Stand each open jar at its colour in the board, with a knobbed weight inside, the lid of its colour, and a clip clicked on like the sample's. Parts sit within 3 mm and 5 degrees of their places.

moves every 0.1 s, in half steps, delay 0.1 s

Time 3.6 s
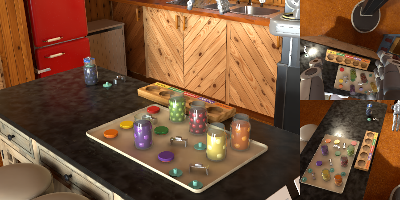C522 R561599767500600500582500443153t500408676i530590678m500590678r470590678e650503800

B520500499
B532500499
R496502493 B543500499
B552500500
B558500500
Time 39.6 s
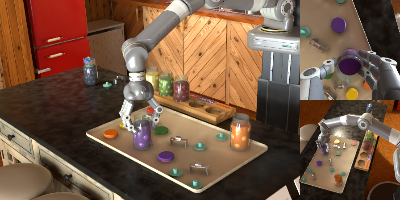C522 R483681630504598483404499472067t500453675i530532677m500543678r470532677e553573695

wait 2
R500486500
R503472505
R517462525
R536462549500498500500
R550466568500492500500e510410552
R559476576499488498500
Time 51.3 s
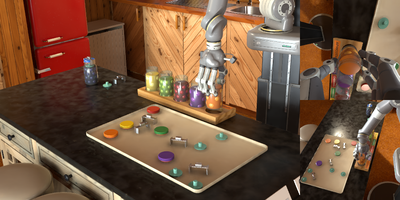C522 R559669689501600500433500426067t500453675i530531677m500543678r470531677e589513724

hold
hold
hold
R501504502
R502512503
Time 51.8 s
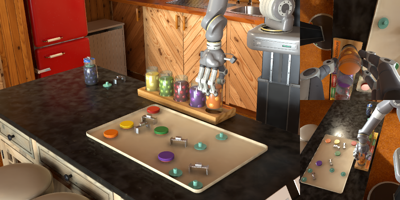C522 R559669689500600500433500426067t500453675i530531677m500543678r470531677e590513724

R502516503
R501518502
R502518499
R502518499
R500516500
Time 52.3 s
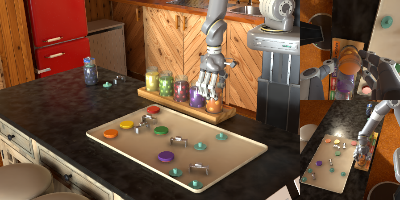C522 R559674689501600500433500426067t500453675i530531677m500543678r470531677e586516721

R500514500
R500506500
hold
hold
R500502500t500532494i500494499m500474495r500490499
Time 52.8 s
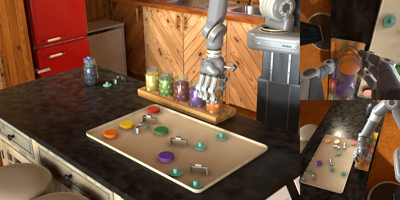C522 R559678689500600500433500426067t500453675i530531677m500543678r470531677e584517719

Rt500511503i500515505m500492502r500511504
Rt500486507i500549504m500519505r500549504
Rt500461503i500580487m500541501r500581487
Rt500455498i500572480m500538498r500574481
Ri500549477r500549477
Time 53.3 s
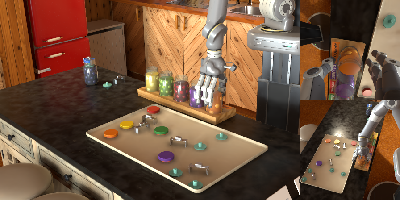C522 R559678689500600500433500426112t500433682i530589678m500569683r470589678e584517718

Rt500484495i500521487m500515496r500520487
Rt500491497i500511491m500509498r500511491
hold
R500492500t500506499m500490500
R500474500t500513500i500503497m500488500
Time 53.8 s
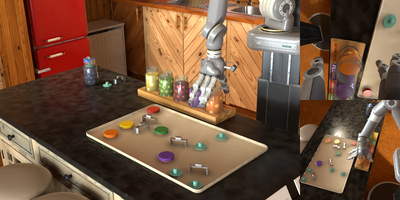C522 R559678689500600500433500426153t500406676i530621660m500591678r470624658e584518718

R498452501m500489499
R498430504t500508498m500490499
R488428512t500507499m500489500
R473440525500502500500t500507499m500488500
R451458543499508498500t500507500m500488500
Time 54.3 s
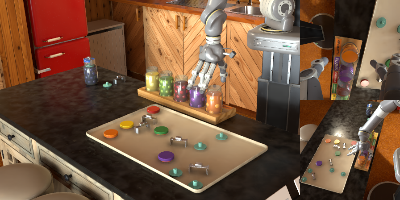C522 R557662691500600500433500426125t500423676i530621661m500571678r470625657e593510727

R433472559498514497500t500507500m500488500
R423484569498522497500t500508500m500488500
R422492572497530495500t500508500m500488500
R428498566495536496500t500509500m500488500
R434500560493538497500t500509500m500488500
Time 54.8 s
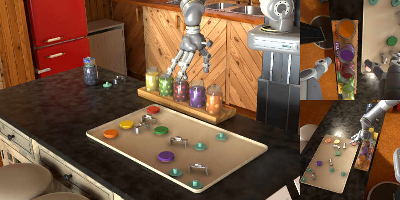C522 R538656708503600497419500441097t500433676i530621661m500553678r470625657e592509737

R439500555495536499500t500510500m500488500
R443500553495536499500t500510500m500488500e474516531
R443498553495538499500t500510500m500488500
R444498554493538497500t500509500m500488500
R443500553495536499500t500510500m500495500
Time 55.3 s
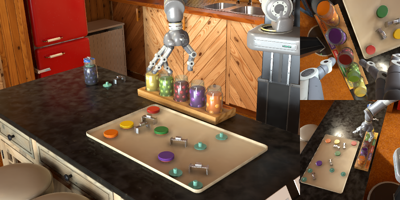C522 R522656723503599490404500473067t500445676i530621661m500536678r470625657e584514745

R443502553493536500500t500511500m500495500
R443500553494538501500t500512500m500497500
R444498554494538501500t500512500
R443498553494536501500t500513500
R443500553492536502500t500504499m500494499r500500501
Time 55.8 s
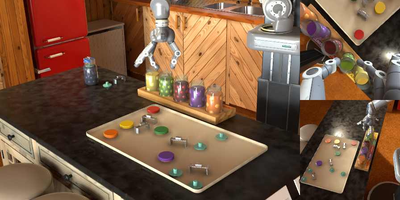C522 R506656738499598483400501509046t500460676i530621661m500529678r470625657e578519752

R445500552492536502500t500514496i500501499m500477492r500495504
R443500553495536503500t500502499i500504496m500498499r500499500
R443500553495538503500t500513497i500502498m500488496r500497502
R444500550493538504500t500500501i500505496m500513504r500505496
R446500553494536506500r500508493
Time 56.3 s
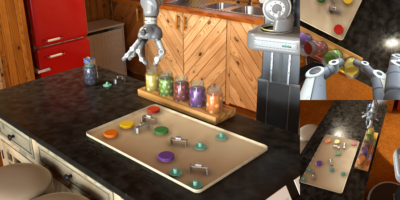C522 R490656752491597478410501543022t500472674i530619662m500517675r470618663e571524758

R446500553494536506500t500496502e484520524
R445500552496538505500i500504496r500504496e483520522
R445502552496538505500e481522516
R445504552495536508500i500503497
R444506550495536508500i500504496
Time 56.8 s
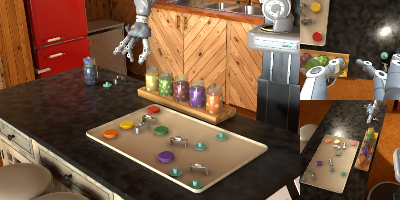C522 R474657767479595479431501572035t500469676i530621660m500528678r470624657e566531763

R445506552497538507500i500503497
R445508549498538508500i500503497
R445510549498538508500
R445514552498536508500
R440518552498536508500i500503497
